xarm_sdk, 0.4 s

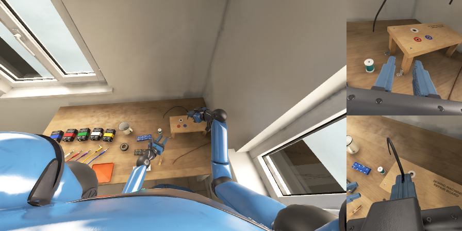R 576 -18 1050, 46 61 -64, 80 -60 0, 3. L 445 136 911, 89 -30 -34, -32 -95 0, 34. Base. Camera 104 12 1652, 59 10 -80, 16 -99 0
right.set_servo_cartesian([576.2, -17.7, 1049.7, -179.6, -50.0, 52.5])
right.set_gripper_position(29)
left.set_servo_cartesian([445.5, 135.7, 910.8, 179.3, -70.2, -17.9])
left.set_gripper_position(307)
base.move(0.0, 0.0, 0.0)

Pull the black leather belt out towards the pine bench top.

right.set_servo_cartesian([586.2, -8.5, 971.4, -180.0, -50.0, 52.5])
right.set_gripper_position(1)
left.set_servo_cartesian([421.8, 97.0, 896.8, 177.2, -80.5, -8.6])
